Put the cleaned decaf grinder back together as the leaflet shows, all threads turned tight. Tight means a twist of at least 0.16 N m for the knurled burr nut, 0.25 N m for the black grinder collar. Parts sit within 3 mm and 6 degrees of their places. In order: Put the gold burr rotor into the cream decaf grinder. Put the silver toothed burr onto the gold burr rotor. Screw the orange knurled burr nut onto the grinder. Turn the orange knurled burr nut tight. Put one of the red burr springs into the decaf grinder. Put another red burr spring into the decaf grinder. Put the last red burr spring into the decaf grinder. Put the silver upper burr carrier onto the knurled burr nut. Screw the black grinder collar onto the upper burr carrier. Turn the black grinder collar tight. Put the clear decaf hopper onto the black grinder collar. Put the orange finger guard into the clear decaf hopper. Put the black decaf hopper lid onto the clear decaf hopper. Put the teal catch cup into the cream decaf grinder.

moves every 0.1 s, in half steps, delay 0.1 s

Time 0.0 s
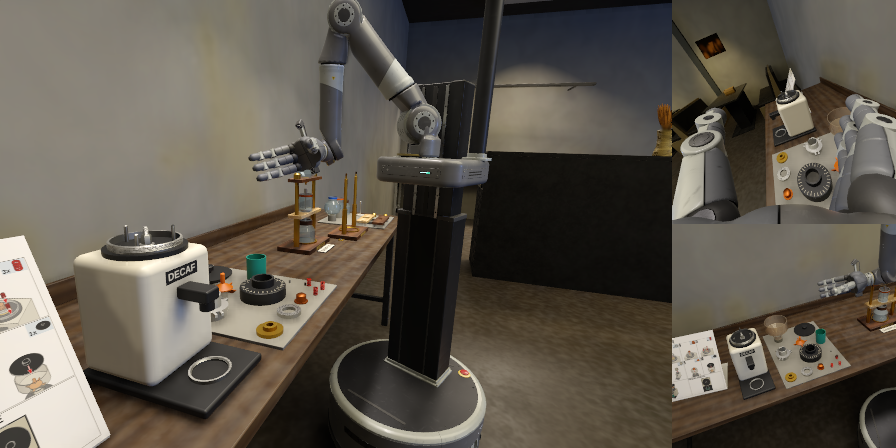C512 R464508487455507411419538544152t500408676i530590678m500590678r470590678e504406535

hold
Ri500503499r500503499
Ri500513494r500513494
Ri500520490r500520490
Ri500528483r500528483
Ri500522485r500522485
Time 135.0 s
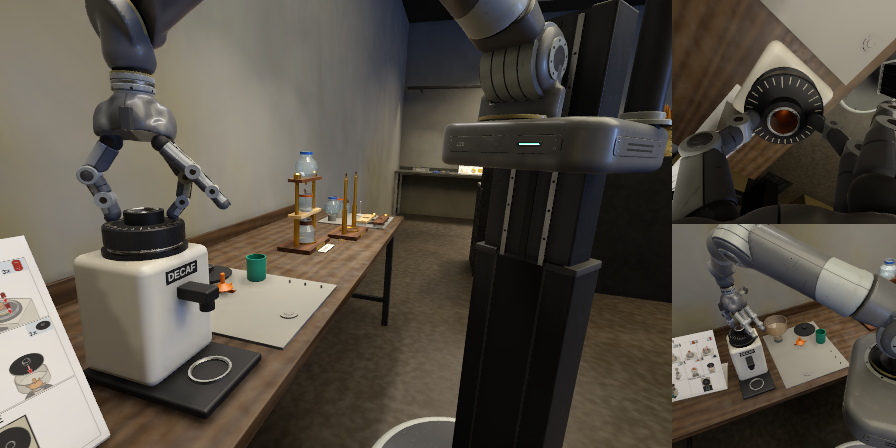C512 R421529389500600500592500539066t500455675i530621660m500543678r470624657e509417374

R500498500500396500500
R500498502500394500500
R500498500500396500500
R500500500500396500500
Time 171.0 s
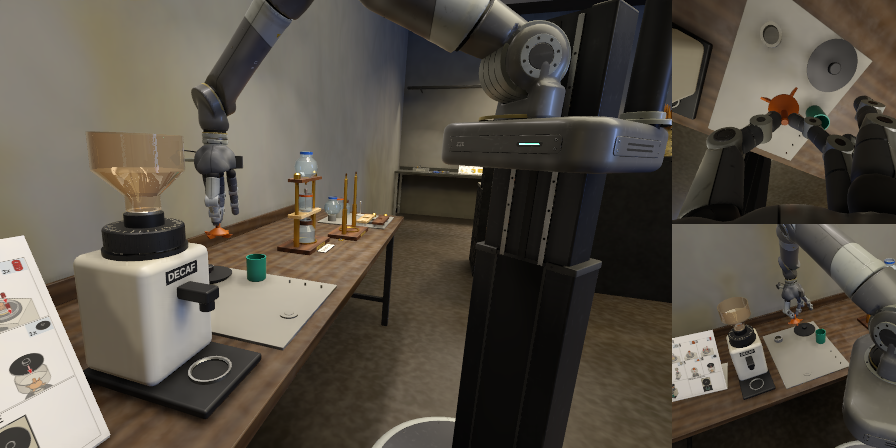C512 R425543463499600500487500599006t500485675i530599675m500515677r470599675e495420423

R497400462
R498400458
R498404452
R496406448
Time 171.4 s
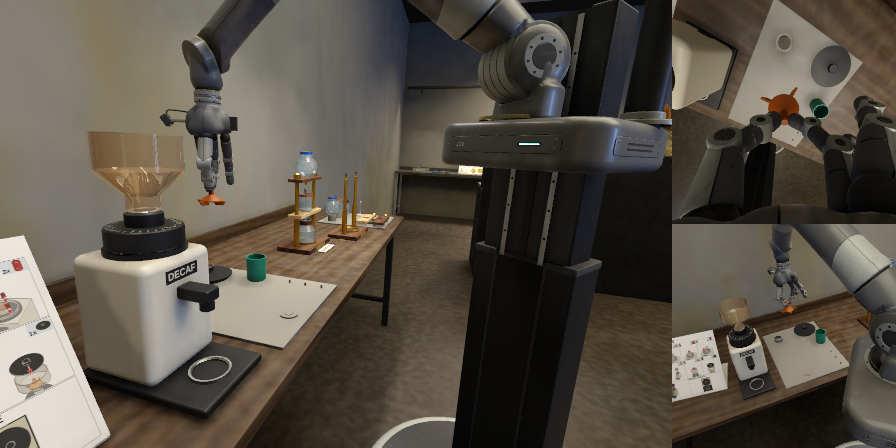C512 R425521455499600500487500599006t500485675i530599675m500515677r470599675e503407417

R495408443
R497412442
R497416436
R496418429
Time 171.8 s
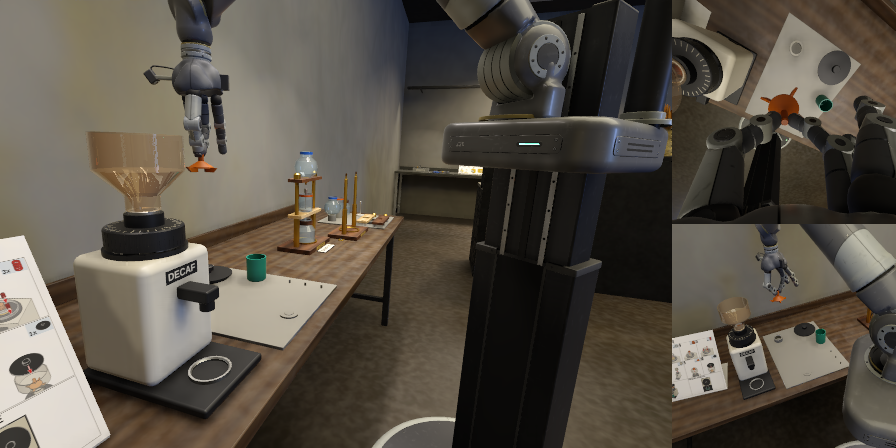C512 R424501442499600500487500599006t500485675i530599675m500515677r470599675e510398410

R494422425
R494426423
R495432419
R495438413
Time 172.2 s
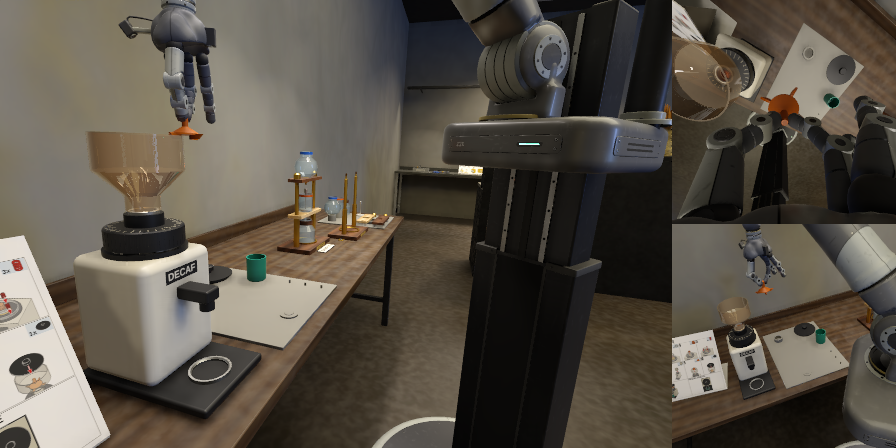C512 R423484426499600500487500599006t500485675i530599675m500515677r470599675e516392404

R496448407
R494456403
R494474401
R494500399
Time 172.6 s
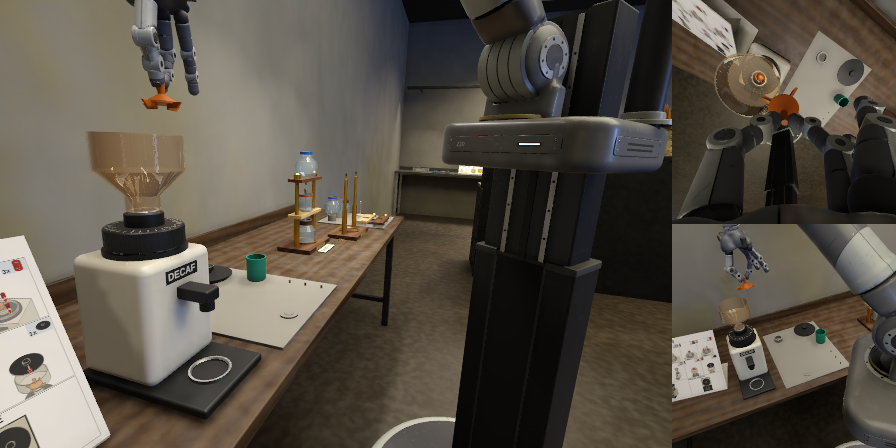C512 R422473405499600500487500599006t500485675i530599675m500515677r470599675e520391397

R495528415
R496550448
R498548478
R498524496
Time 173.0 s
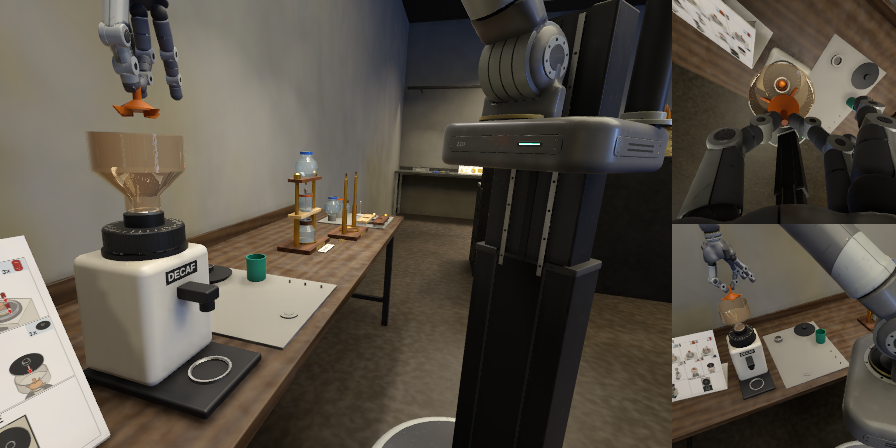C512 R421480389500600500487500599006t500485675i530599675m500515677r470599675e519394390

hold
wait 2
R500500500
hold
hold
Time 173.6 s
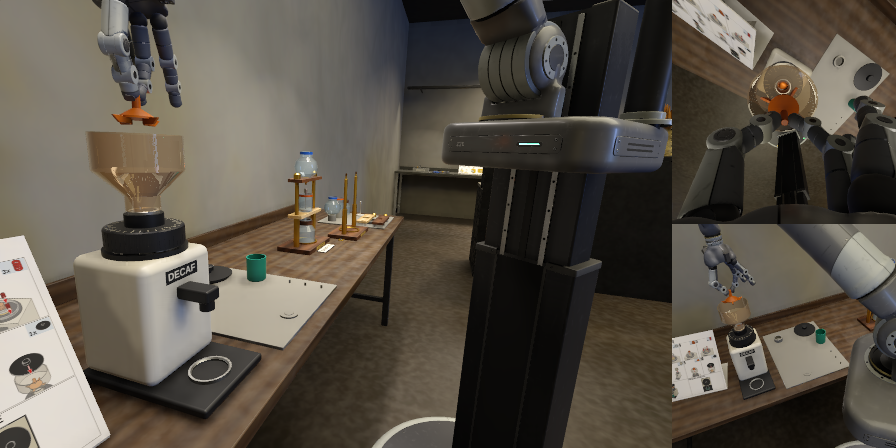C512 R421482389500600500487500599006t500485675i530599675m500515677r470599675e518395390

R500510498
R500524496
R500542496
R498554498
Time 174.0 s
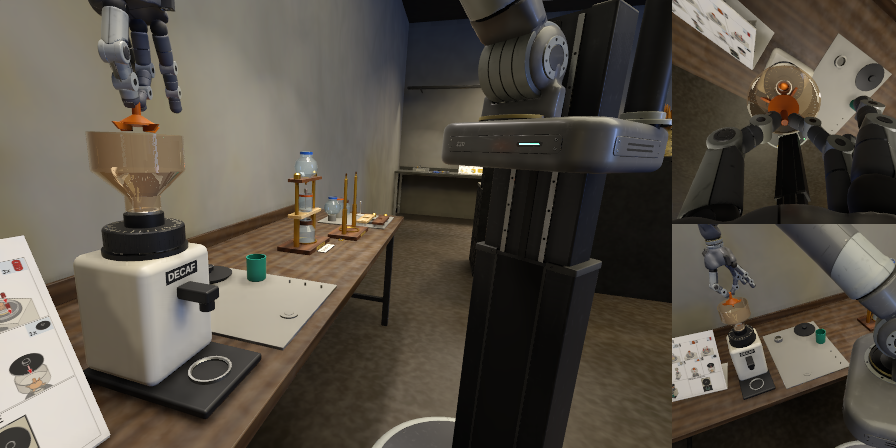C512 R421485388500600500487500599006t500485675i530599675m500515677r470599675e518396389

R500560500
R500560500
R500558500
R500554500
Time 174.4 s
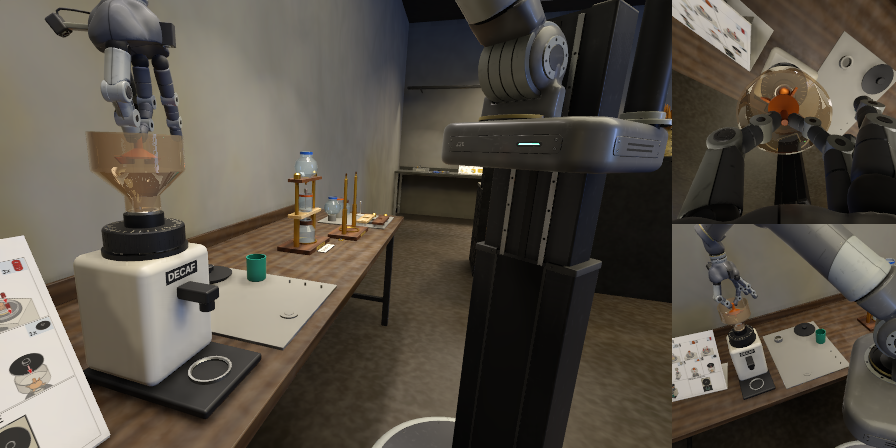C512 R421499388500600500487500599006t500485675i530599675m500515677r470599675e515399388

R500540500
R502524502
R502508500
hold
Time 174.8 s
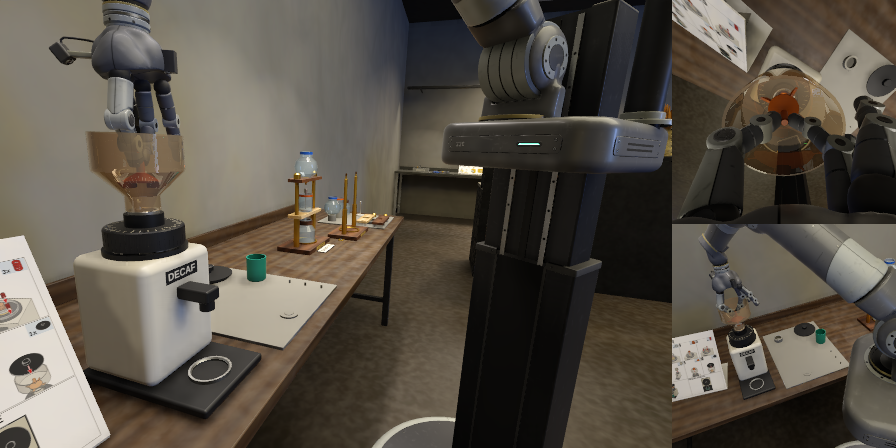C512 R421506389500600500487500599006t500485675i530599675m500515677r470599675e513402387

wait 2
Rt500507497m500487495
Rt500503499m500496498
Rt500499500m500501500
Rt500498500m500502500
Rt500497500m500502500
hold
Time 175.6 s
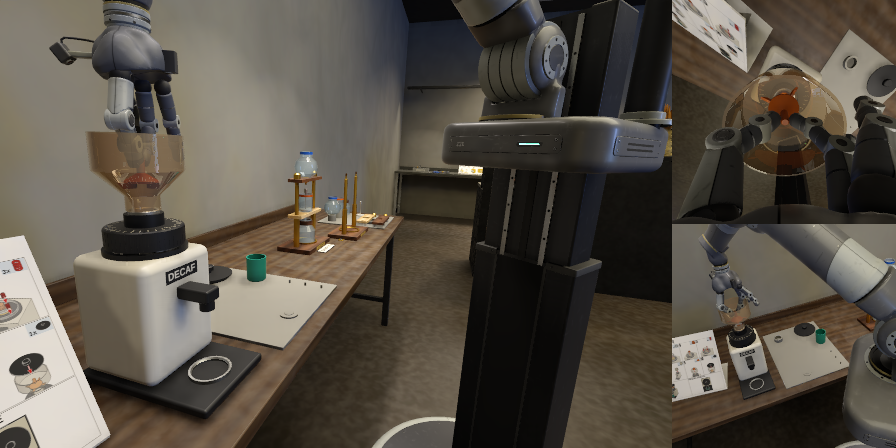C512 R421506388500600500487500599011t500483675i530599675m500517678r470599675e513402387

hold
Rt500498500i500507496r500507496
R500494500t500498500i500514491r500514491
R500462500t500498500i500515491m500501500r500515491
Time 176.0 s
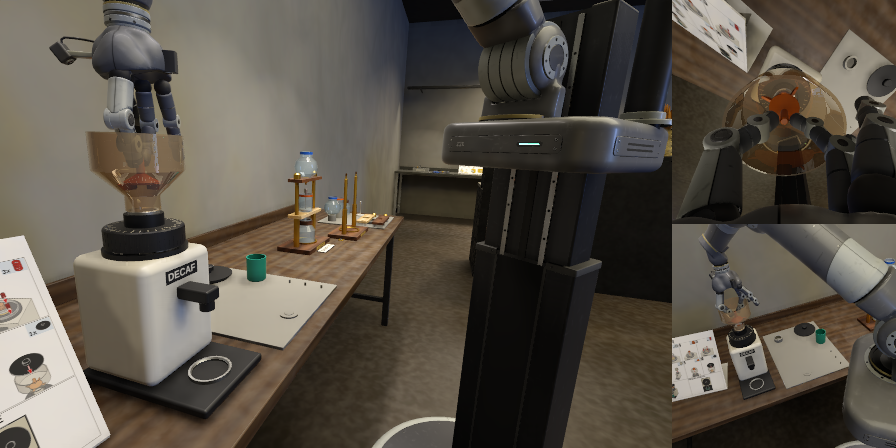C512 R421506388500600500487500599014t500481675i530602673m500518678r470602673e513402387

R500426502i500514490r500514490
R500402502i500513490r500513490
R501398508500502502500i500510492r500510492
R497416534501502508500
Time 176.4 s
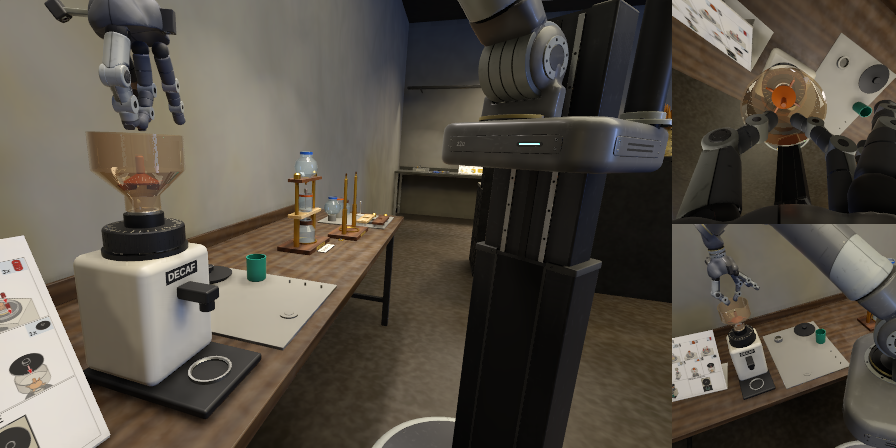C512 R421489389499600500487500599016t500480675i530620661m500519678r470620661e516397388

R496444568501504512500
R494488590501504514500i500501499r500501499
R492526600501504514500
R492548596503504514500
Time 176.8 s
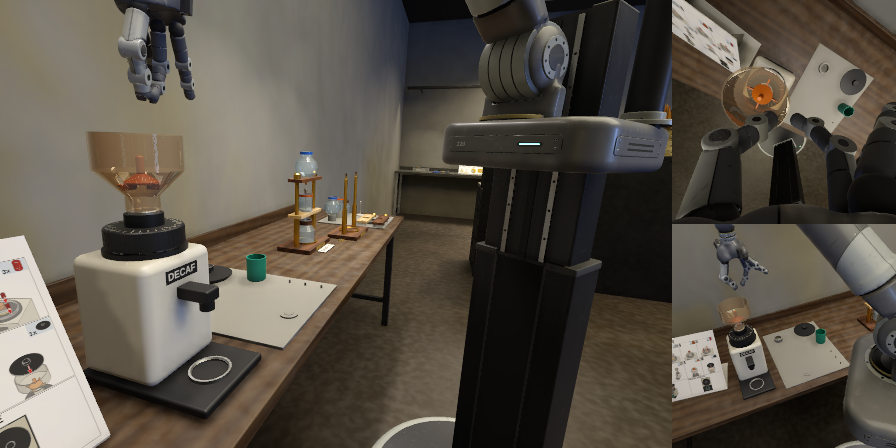C512 R419481404490599501490498599016t500480675i530624658m500519678r470624658e522390393

R492556594503504516500r500502498
R494562590501506516500i500502498r500502498
R495564588501506516500
R493568586503504516500
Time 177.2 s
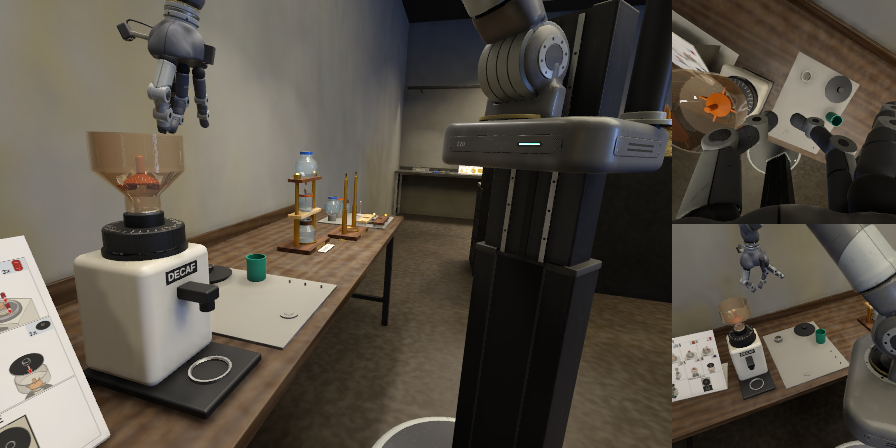C512 R418494425479598502494497600016t500480675i530623659m500519678r470623659e521389400

R495572584501504516500
R495574582500504518500
R495574580500504518500r500503497
R495576578501504516500
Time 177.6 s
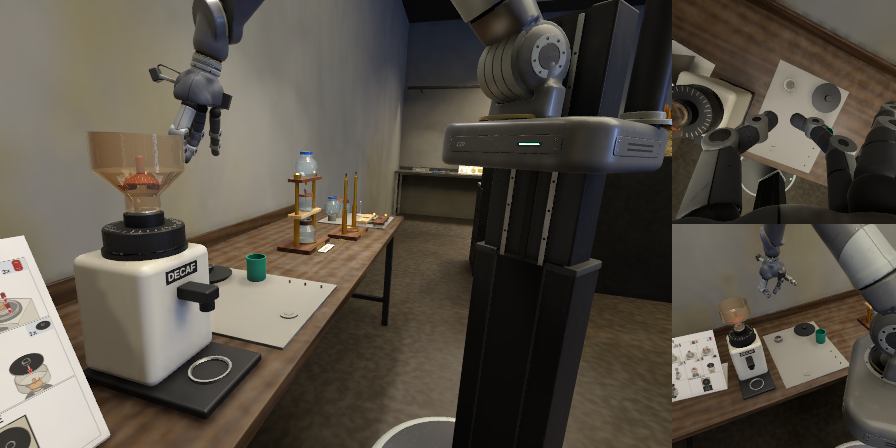C512 R416510443467594503497496600016t500480675i530623659m500519678r470623659e517391409

R493578578501504516500
R494578576501504516500e478526591
R496578572501504516500
R495572564499504516500
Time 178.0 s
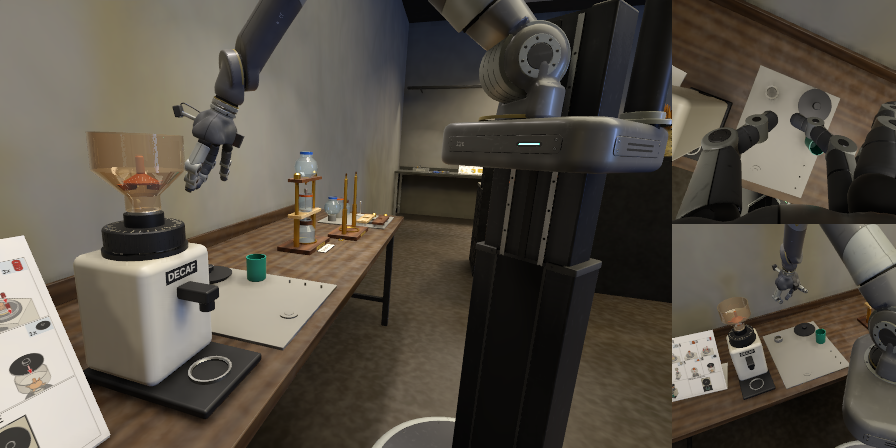C512 R414527460457590505501495600016t500480675i530623659m500519678r470622659e511396424

R495568556499504516500
R496566552499504514500
R498564552499502514500
R496564550499502514500
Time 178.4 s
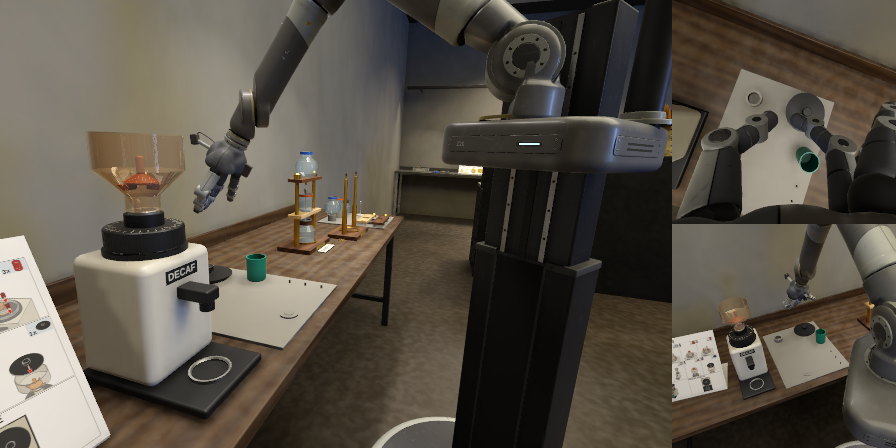C512 R414542473449586506504495600016t500480675i530623659m500519678r470622659e510405448

R494570552499504514500
R493580554499504516500
R493586556499502516500
R493590556499502516500
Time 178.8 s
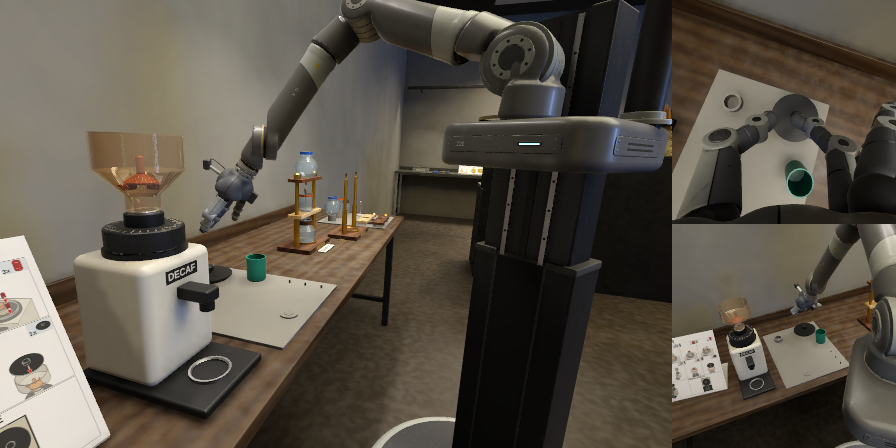C512 R413558485441581507506496600016t500480675i530623659m500519678r470622659e515423475

R494590544499502512500
R496584528
R497562514
R500530504
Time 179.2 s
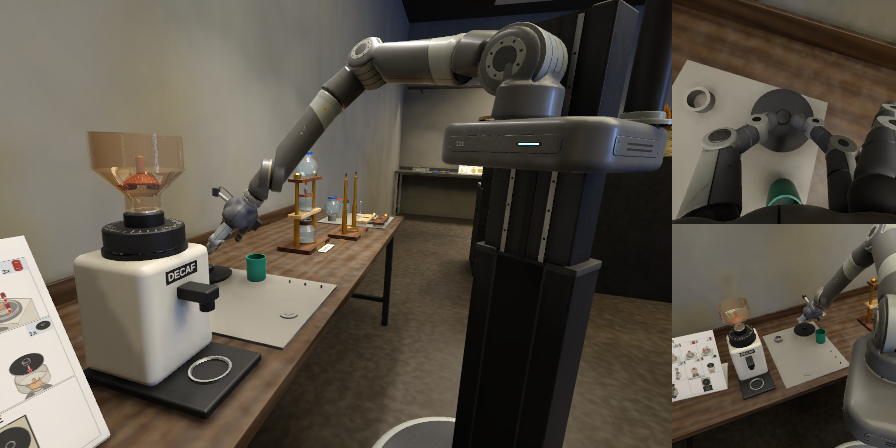C512 R412577493437577507507497600016t500480675i530623659m500519678r470622659e520447491

hold
hold
hold
R498500498
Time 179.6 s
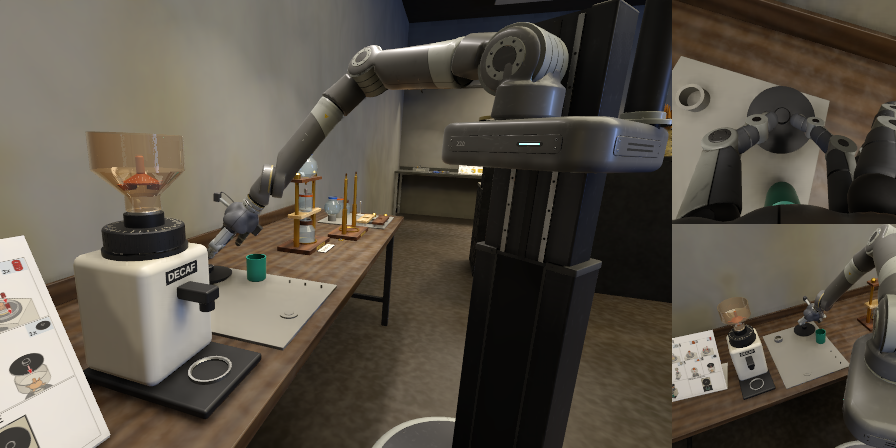C512 R412579494436577507508497600016t500480675i530623659m500519678r470622659e521451492

hold
R498498498
hold
hold
hold
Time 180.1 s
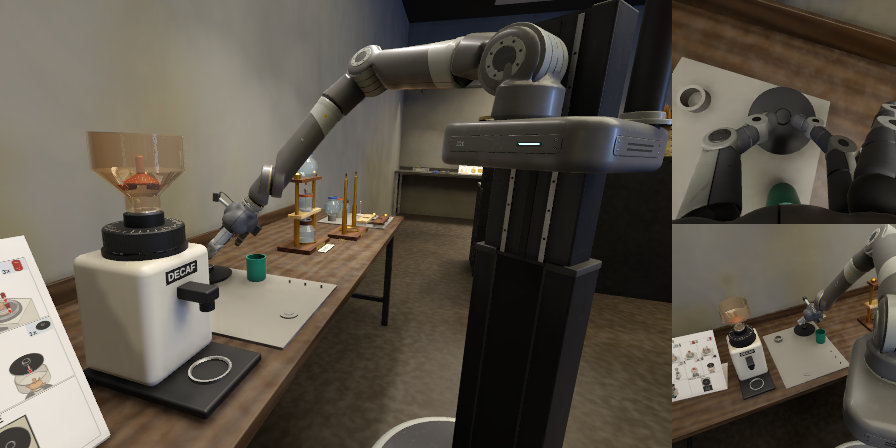C512 R411579493436577507508497600016t500480675i530623659m500519678r470622659e521451492

Rt500490500m500509500
Rt500485500m500515500
hold
hold
Rt500496500
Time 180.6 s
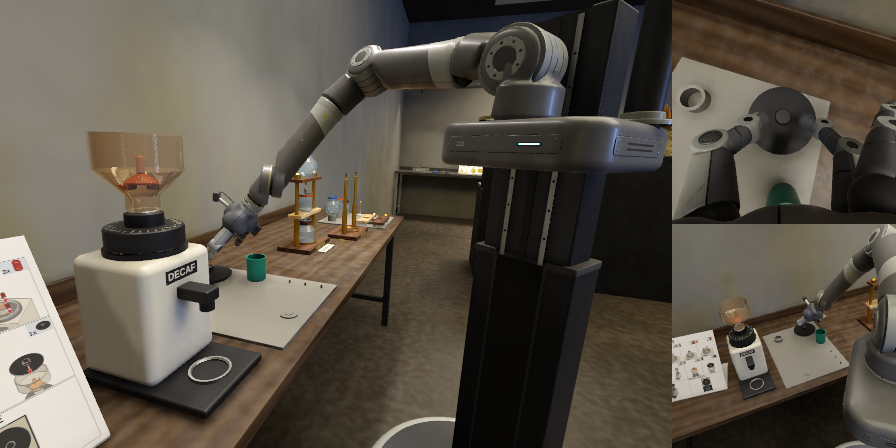C512 R411579493436577507508497600042t500467676i530623659m500532678r470622659e521451492

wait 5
R502500500
hold
hold
hold
R490516501
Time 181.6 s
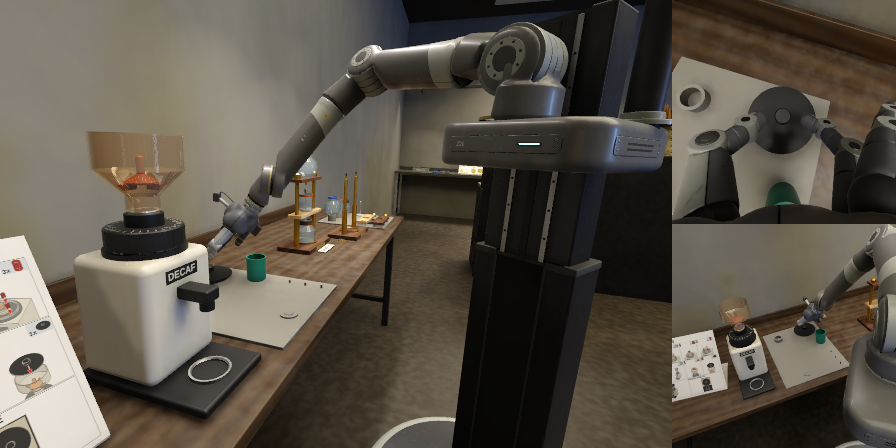C512 R412579494436577507508497600046t500465676i530623659m500534678r470622659e521451492

R482534502
R484542501
R492538501
R498530500
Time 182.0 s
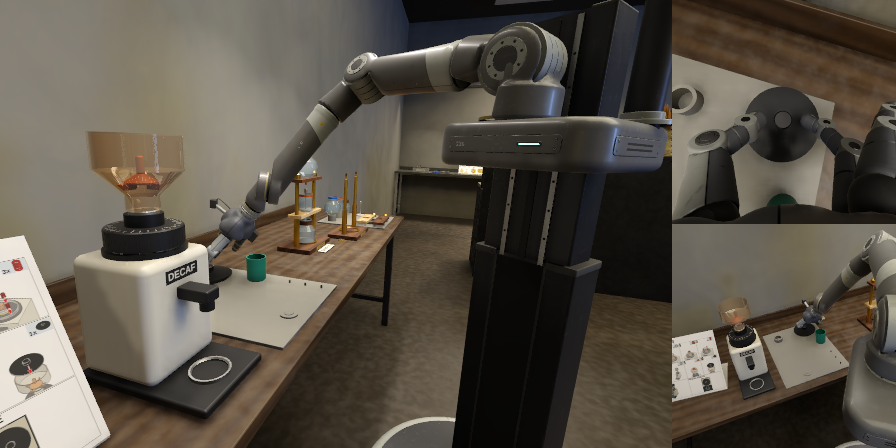C512 R409585494436577507507497600046t500465676i530623659m500534678r470622659e518457491

R500524500
R500514500
hold
hold
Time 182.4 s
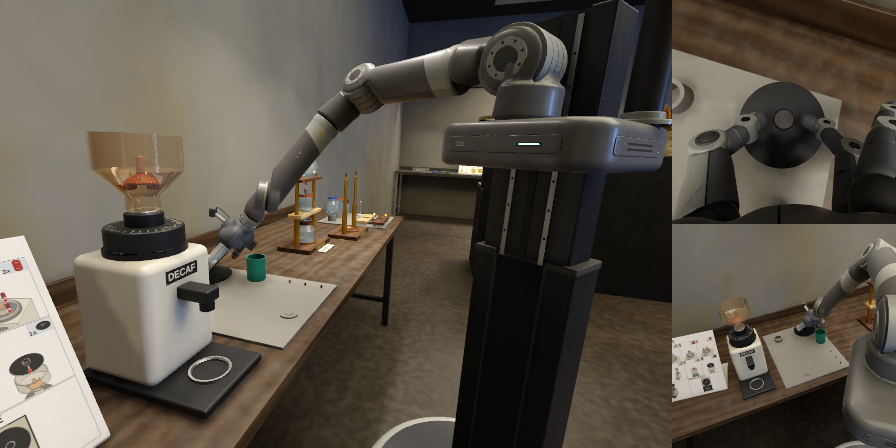C512 R408590494436577507507497600046t500465676i530623659m500534678r470622659e518463490

Rt500504500i500502498m500497500r500502498
Rt500511500m500489500
Rt500511500
Rt500510500m500489500r500503497
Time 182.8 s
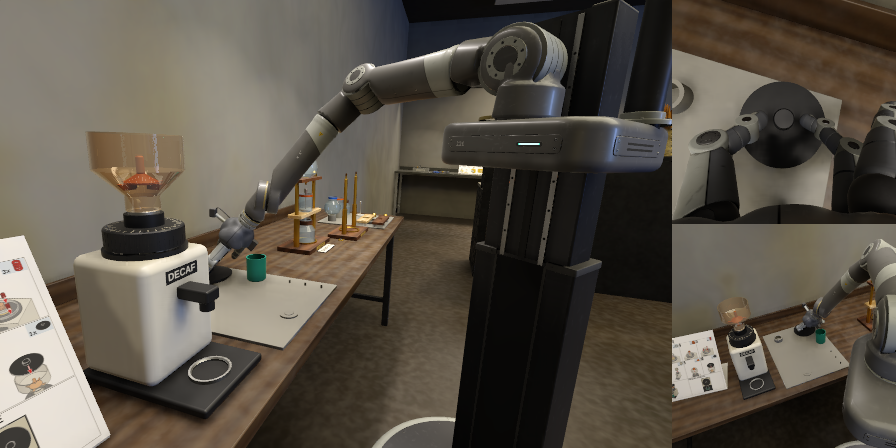C512 R408590494436577507508497600039t500468676i530622659m500530678r470622660e518463490

Rt500504499i500502498m500494498r500502498
Rt500510496i500499501m500484494r500499501
Rt500516494i500495504m500475489r500496503
Rt500518493i500492506m500474489r500493505
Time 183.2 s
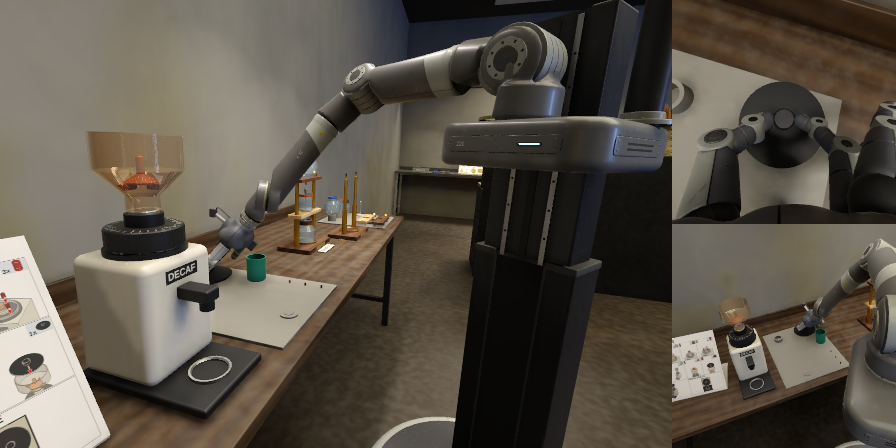C512 R408590494436577507508497600025t500475675i530621660m500523677r470620661e518463490

Ri500491507m500473489r500492506
Ri500492506r500492506
Ri500492505r500492505
Rt500518494i500496502r500493505
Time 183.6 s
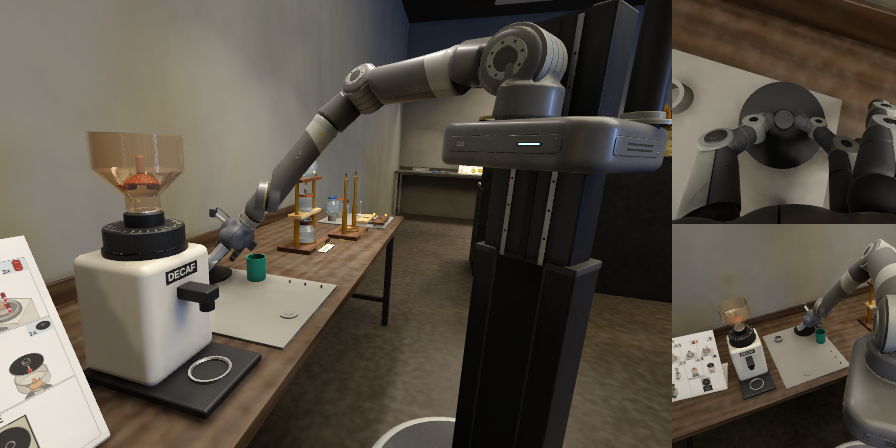C512 R408590494436577507508497600023t500476675i530612667m500522677r470612667e518463490

Ri500497502r500495503
R500492500i500494503r500495503
R500462500r500499500
R500426498500498500500i500496502r500498501
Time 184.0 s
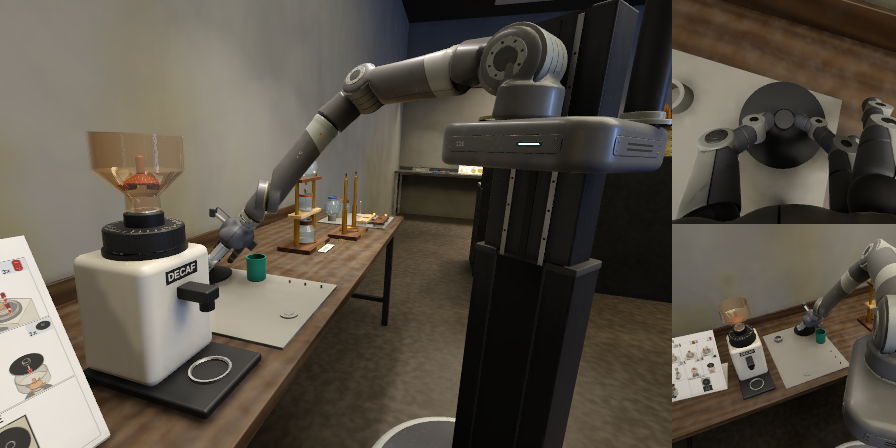C512 R408590494436577507508497600023t500476675i530606671m500522677r470604672e518462490

R500400496i500496502r500498501
R503392492498496500500i500495502r500496502
R501390488498496500500
R501390484500496500500
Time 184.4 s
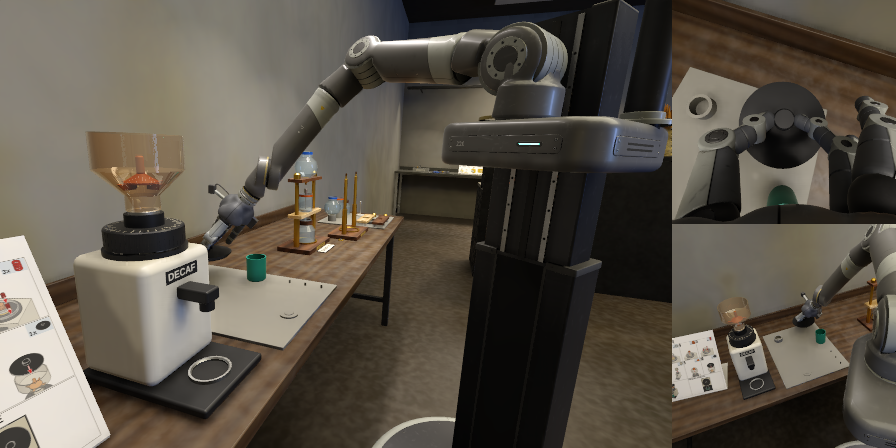C512 R409570493436576506506497600023t500476675i530599675m500522677r470602674e519444489

R502392478500496498500i500498501r500497501
R504392474500496498500
R503392466500496500500
R505394462500496500500r500497501
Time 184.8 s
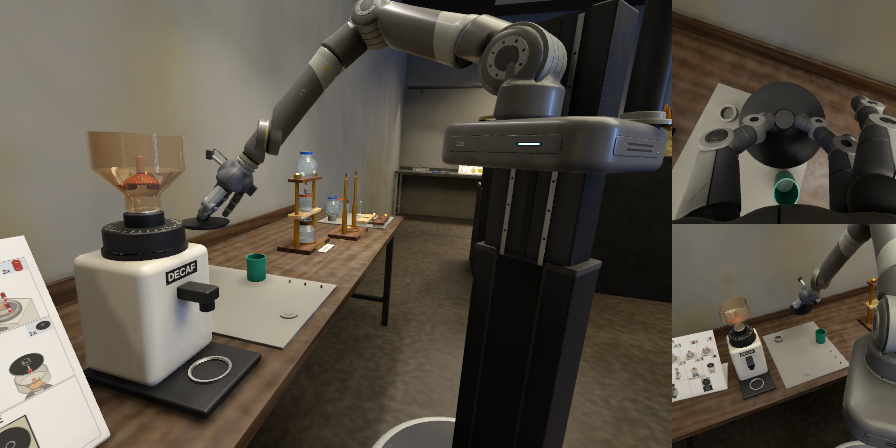C512 R409546489436576504503497600023t500476675i530595676m500522677r470598675e521421482

R506398454500496498500
R506402448500496498500
R505404440500496500500
R507408436500496500500
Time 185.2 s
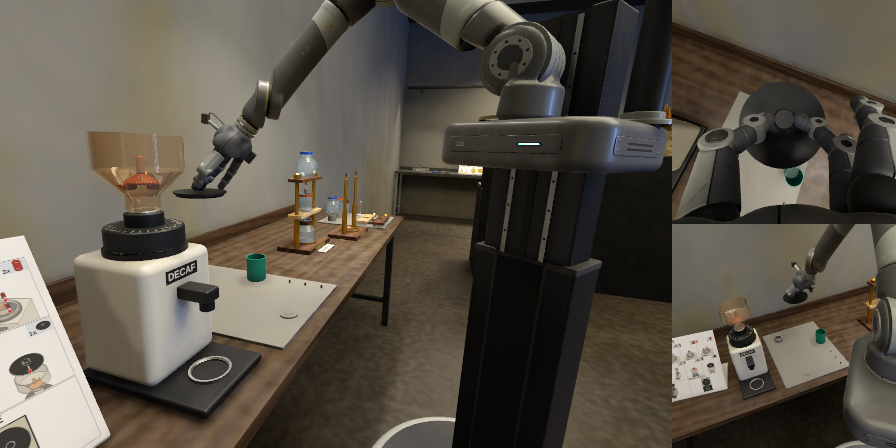C512 R411524479436577503501497600023t500476675i530595676m500522677r470595676e525402468

R510414431500496500500
R509420422500494500500
R509428416
R509432412498496498500
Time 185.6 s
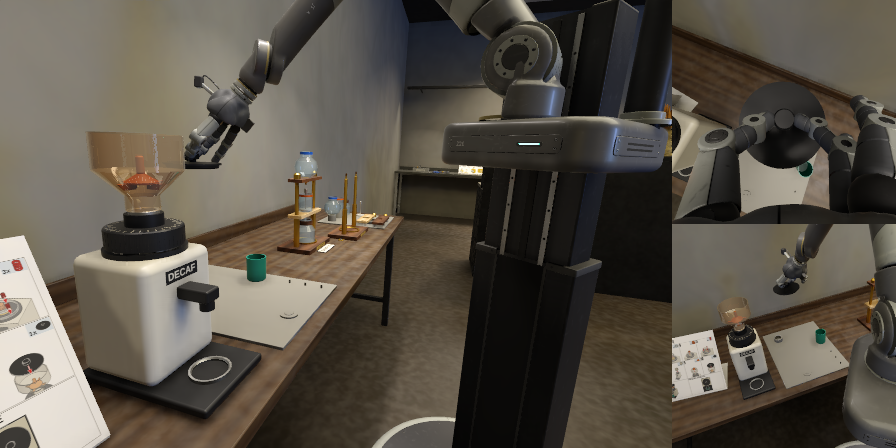C512 R413505464435576501498497600023t500476675i530595676m500522677r470595676e531387452

R512440409500496498500
R512446405500496500500
R512454401500496500500
R512462401500496498500
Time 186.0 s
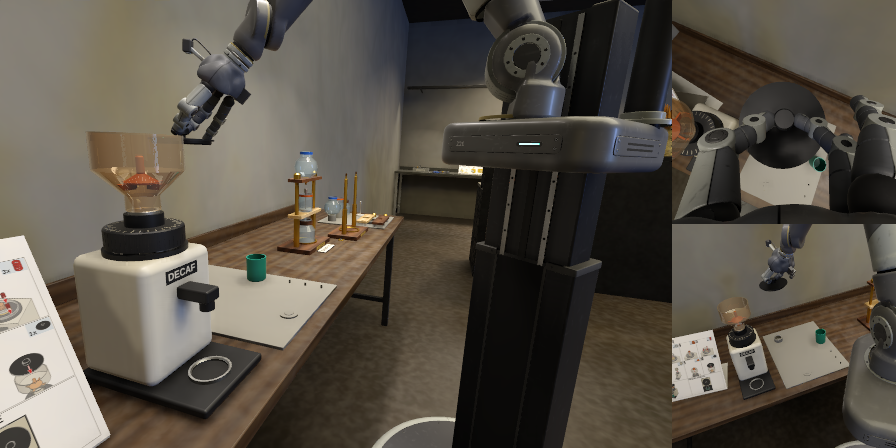C512 R415492444435576499495497600023t500476675i530595676m500522677r470595676e537378433

R513470399500496498500
R512476401500496500500e524486448
R515482399500496500500e522490458
R515488397500496500500e518494453
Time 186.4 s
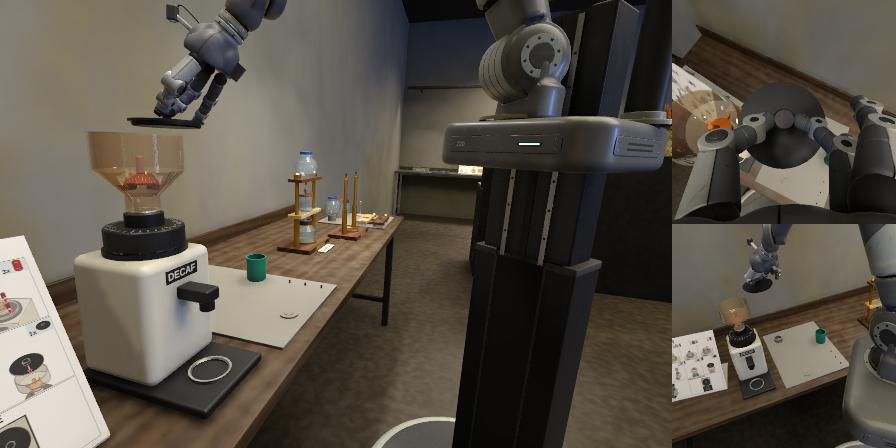C512 R418484422436577497492497600023t500476675i530595676m500522677r470595676e542373418

R513496391e514498449
R513502391500498500500e511502445
R512510407e505504446
R510516429
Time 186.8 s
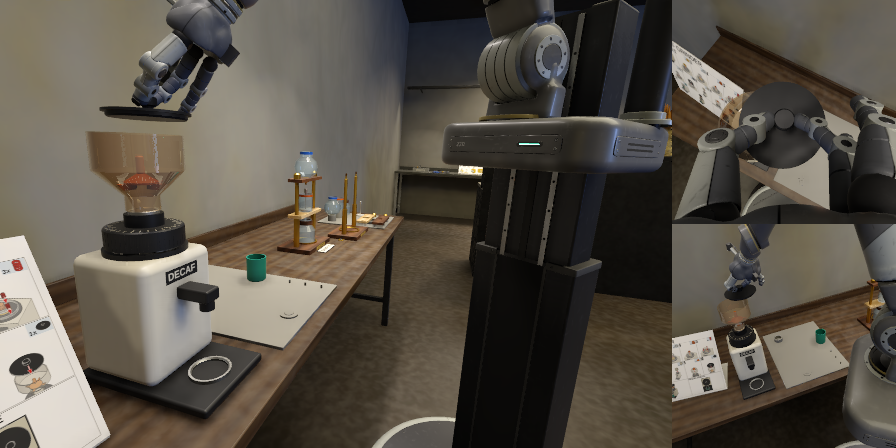C512 R421483398436577496490497599023t500476675i530595676m500522677r470595676e546373407

R505514460
R501506486
hold
hold
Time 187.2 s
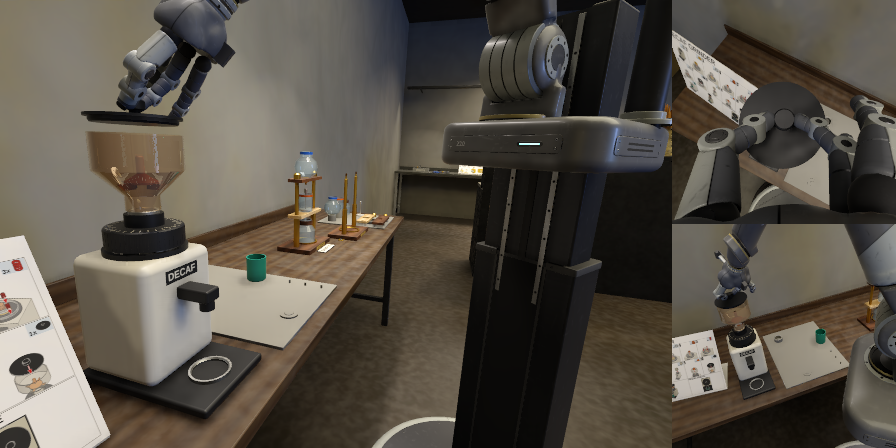C512 R422486388436577496490497599023t500476675i530595676m500522677r470595676e546374400

hold
hold
hold
hold
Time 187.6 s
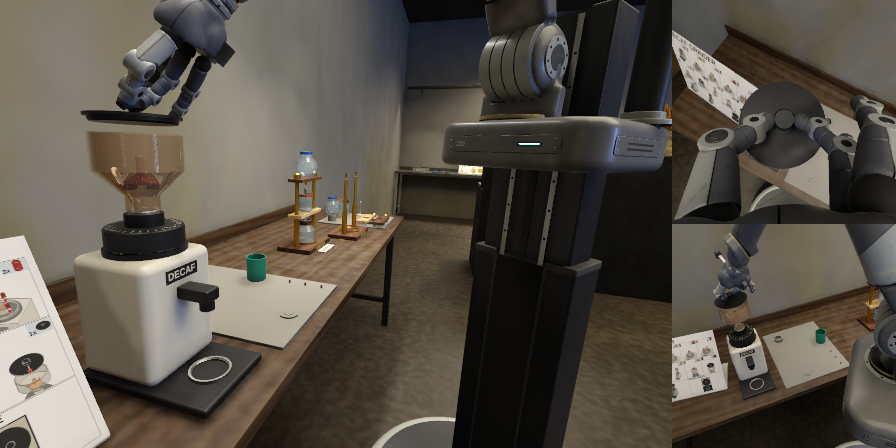C512 R422486388436577496490497599023t500476675i530595676m500522677r470595676e546374400

R502508500
R504516500
R502520500500500502500
R500520500
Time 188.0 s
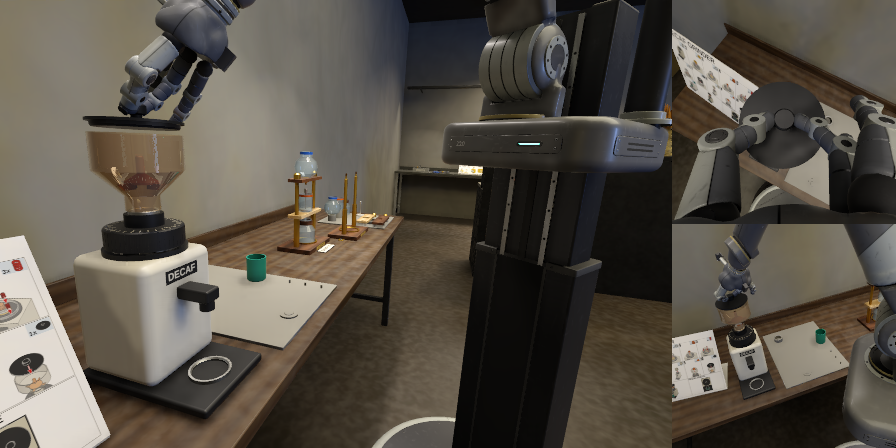C512 R423488388436576495490497599023t500476675i530595676m500522677r470595676e545374400

R502518500
R500512500
R500506500
hold
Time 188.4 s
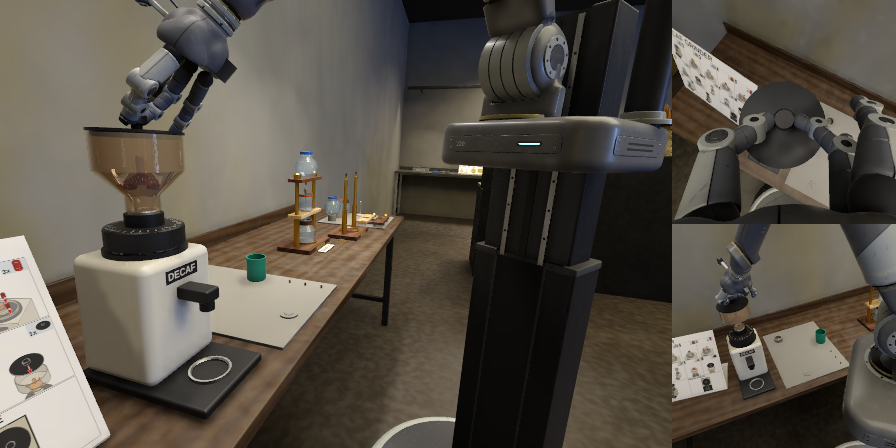C512 R423492388435576496490497599023t500476675i530595676m500522677r470595676e543375399

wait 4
Rt500510497m500485495
Rt500501500m500498500
Rt500499500m500501500
Rt500497500m500502500
